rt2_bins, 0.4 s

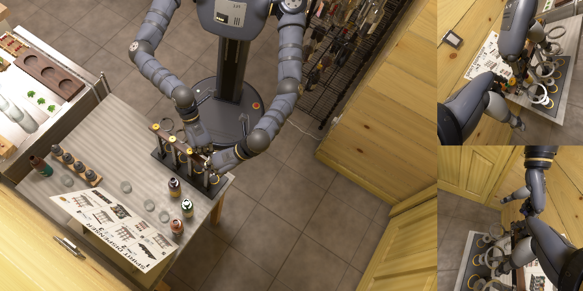R 643 47 287, 0 0 -100, 69 73 0, 72, tips 15 -12 123, 19 105 124, 6 43 74, -10 40 66, -21 39 60. L 701 130 286, 0 0 -100, -48 88 0, 73, tips 15 12 123, 15 -108 123, 6 -44 74, -10 -40 66, -21 -39 60. Base. Camera 1161 193 1463, -41 -7 -91, -26 96 4

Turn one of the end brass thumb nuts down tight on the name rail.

0 158 105 128 128 128 128 63 128 128 128 126 126 129 128 128 128 128 128 128 128 128 128 98 151 128 128 128 128 64 128 128 128 127 131 130 128 128 128 128 128 128 128 128 128 128 128 128
